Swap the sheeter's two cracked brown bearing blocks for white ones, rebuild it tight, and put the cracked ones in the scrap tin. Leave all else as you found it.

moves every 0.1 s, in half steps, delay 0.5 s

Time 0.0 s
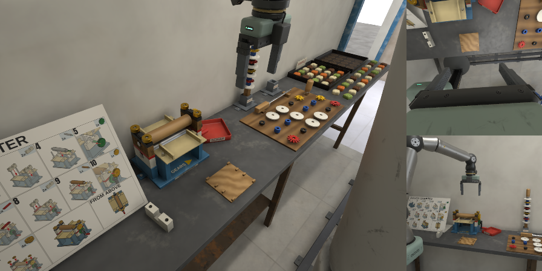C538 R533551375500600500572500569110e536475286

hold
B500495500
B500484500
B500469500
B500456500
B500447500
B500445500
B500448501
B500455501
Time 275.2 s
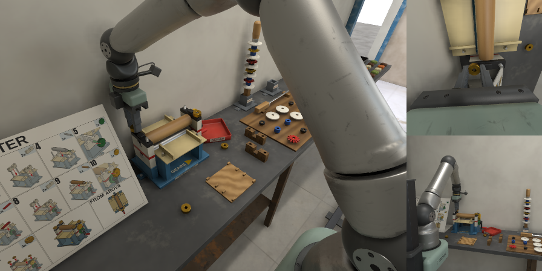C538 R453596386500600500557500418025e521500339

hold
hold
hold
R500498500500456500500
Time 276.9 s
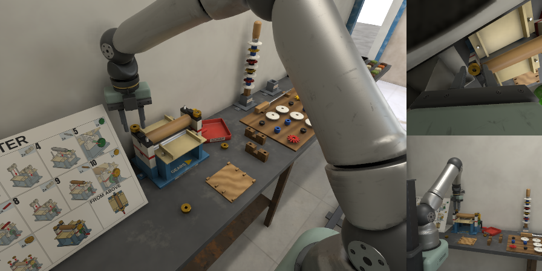C538 R453597386500600501589500545036e528503348

R500500500500392500500
R500500500500392500500e517526527
R498500500500394500500
R500500502500396500500
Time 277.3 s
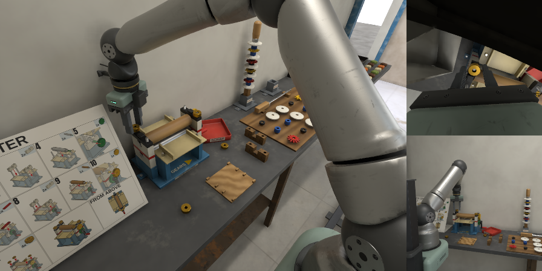C538 R453596386500600500517500599036e533507355

R500500500500404500500
R502500500500420500500e511522519
R500500498500454500500
R500500500500486500500
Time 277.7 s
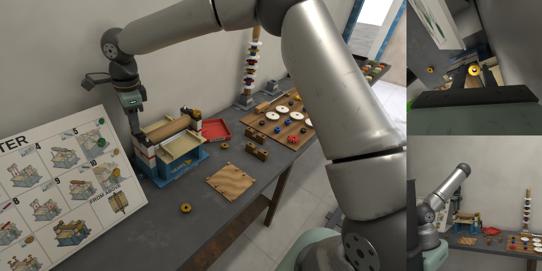C538 R453596386499600500447500585036e536511359

hold
R500500500500500500464
hold
hold
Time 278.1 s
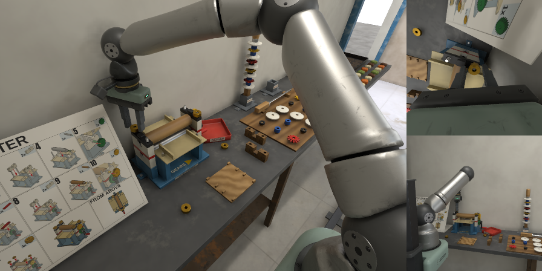C538 R453596386500600500406500533036e539516364

hold
R500500500500506500500
R500500500500540500500
R500500500500576500500
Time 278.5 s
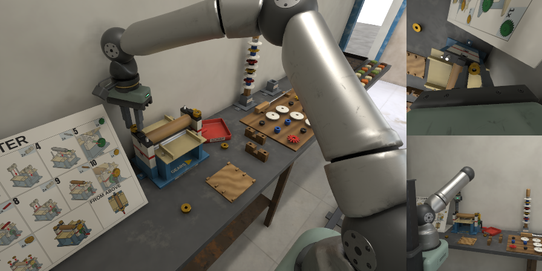C538 R453596386500600500405500532025e539517364

R500500500500596500500e489478483
R500502500500604500500
R500502500500606500500
R500502500500608500500e483480477
R500502500500608500500
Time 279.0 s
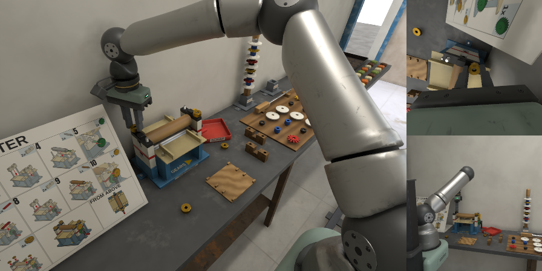C538 R453596386500600500414500551025e538514362

R500502500500608498500
R500502500500608498500e481484477
R500502500500606500500
R500502500500606500500
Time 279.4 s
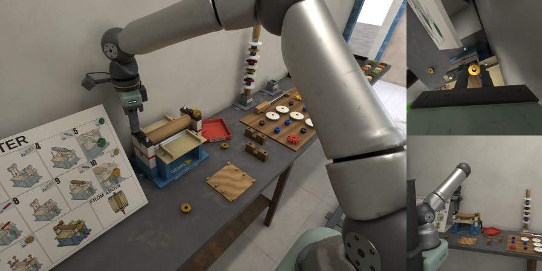C538 R453596386499600500467500594025e535510359

R500502502500608500500
R500502502500608500500e481490479
R500502502500608498500
R500502502500608498500
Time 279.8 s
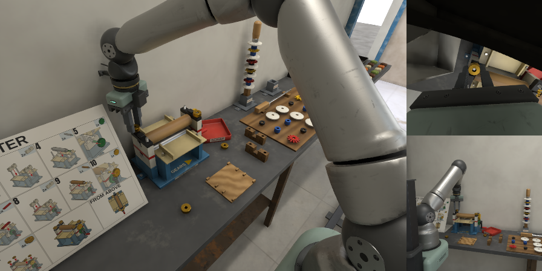C538 R453596386500600500557500582025e531505352

R500502502502608500500
R502502502502608498500e483492479
R502502502500604498500
R502502502500590500500
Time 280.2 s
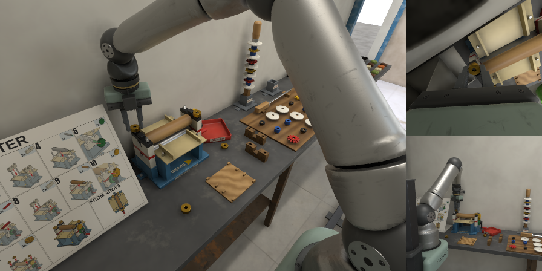C538 R453596385500600500599500513025e526502346

R502502500500572500500
R502502500500548498500
R502502500500528498511
R502502500500512498500
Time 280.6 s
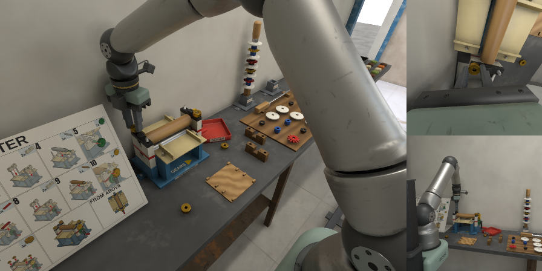C538 R453596385500600500583500444025e523500342

R500500500500502500500
hold
R500498500500500500500
hold
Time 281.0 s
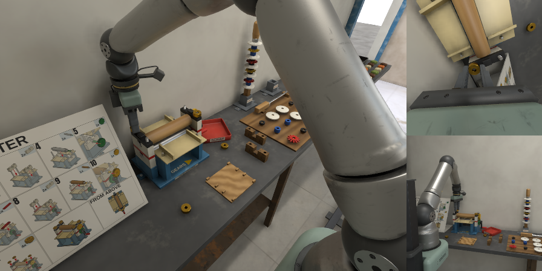C538 R453596386500600500540500408025e520499339

hold
hold
R500500500500456500500
R500500500500412500500e517506521
